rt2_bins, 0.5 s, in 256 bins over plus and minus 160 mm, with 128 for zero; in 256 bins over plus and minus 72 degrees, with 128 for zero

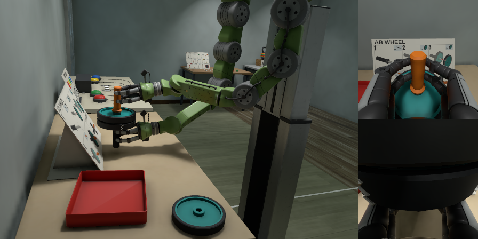R 612 -126 83, 99 -3 -12, -3 -100 0, 23, tips 19 -19 146, 18 19 146, -18 20 146, -18 -19 146. L 609 -127 253, 97 -11 -20, -11 -99 -1, 22, tips 19 18 146, 18 -20 146, -18 -20 145, -18 19 145. Base. Camera 737 1020 536, -32 -90 -31, -95 31 7

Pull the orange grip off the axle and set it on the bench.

0 128 128 128 128 128 128 239 128 128 128 128 128 128 128 128 128 128 128 128 128 128 155 128 128 128 240 128 128 128 128 128 128 128 128 128 128 129 129 128 128 128
